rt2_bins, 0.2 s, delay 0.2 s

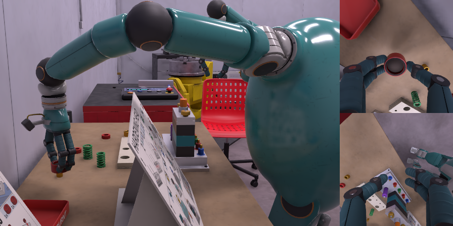R 364 -65 262, 0 0 -100, -95 -31 0, 34, tips 0 -26 145, 12 25 147, -12 25 147. L 371 605 81, 0 -2 -100, 100 -9 0, 36, tips 0 26 145, 12 -26 146, -12 -27 147. Base. Camera -411 1054 414, 65 -73 -22, -74 -67 1

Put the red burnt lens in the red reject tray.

0 128 128 128 128 128 128 186 128 128 128 128 128 128 128 128 128 105 158 128 127 128 122 211 128 128 128 128 128 128 128 128 128 128 128 128
